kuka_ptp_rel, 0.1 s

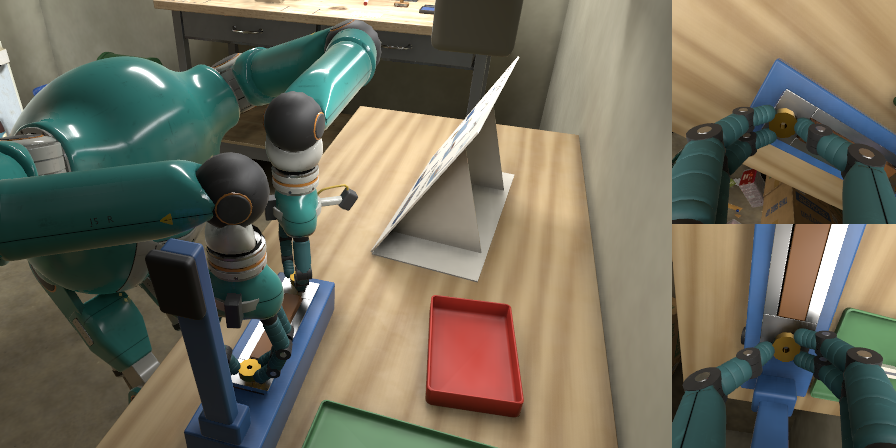R joints 134 80 -89 97 109 -92 15, 534 -264 92, 0 0 -100, 86 52 0, 17, tips 0 -18 145, 12 17 146, -12 16 145. L joints 145 30 -89 79 -65 86 33, 483 -92 91, 0 0 -100, 71 -70 0, 16, tips 0 18 145, 12 -16 146, -12 -14 145. Torso joints 325. Base. Camera 859 -596 588, -44 71 -55, 84 54 2

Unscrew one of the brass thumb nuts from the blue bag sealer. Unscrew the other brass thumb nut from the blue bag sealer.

R: PTP_REL {A1 -1.14, A2 -0.04, A3 1.65, A4 -0.07, A5 -0.45, A6 -0.61, A7 -11.72}
R: GRIP(2.6)
L: PTP_REL {A1 0.82, A2 0.01, A3 -1.25, A4 -0.05, A5 1.09, A6 -0.82, A7 11.43}
L: GRIP(0.9)
